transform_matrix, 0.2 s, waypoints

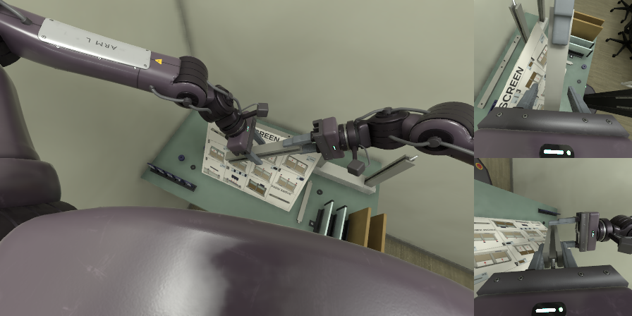R 404 -81 353, 0 82 -57, 0 57 82, 30. L 404 -2 301, 0 -58 -82, -100 0 0, 60. Base. Camera 120 11 771, 47 9 -88, 19 -98 0
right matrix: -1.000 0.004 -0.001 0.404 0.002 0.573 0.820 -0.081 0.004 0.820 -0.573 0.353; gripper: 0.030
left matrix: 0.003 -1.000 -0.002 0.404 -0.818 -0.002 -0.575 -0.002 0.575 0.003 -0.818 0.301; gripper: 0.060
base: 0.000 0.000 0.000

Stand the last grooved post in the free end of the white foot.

right matrix: -1.000 0.004 -0.001 0.403 0.002 0.567 0.824 -0.081 0.003 0.824 -0.567 0.354; gripper: 0.000
left matrix: 0.003 -1.000 -0.002 0.404 -0.818 -0.002 -0.575 0.003 0.575 0.004 -0.818 0.309
